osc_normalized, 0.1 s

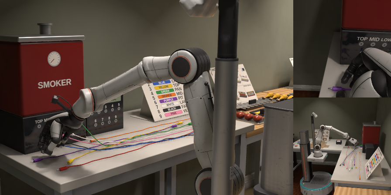R 713 213 38, 14 49 -86, 96 -27 0, 7, tips 24 46 155, 25 88 157, 9 61 105, -14 57 93, -30 55 85. Base. Camera -614 939 522, 71 -68 -18, -69 -72 0

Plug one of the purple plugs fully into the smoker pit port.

[0.015, -0.001, -0.027, 0.003, 0.000, 0.004, 0.89, 0.000, 0.000, 0.000, 0.000, 0.000, 0.000, 0.000, 0.000, 0.000, 0.000, 0.000, 0.000, 0.000, 0.000, 0.000, 0.000, 0.000, 0.000]
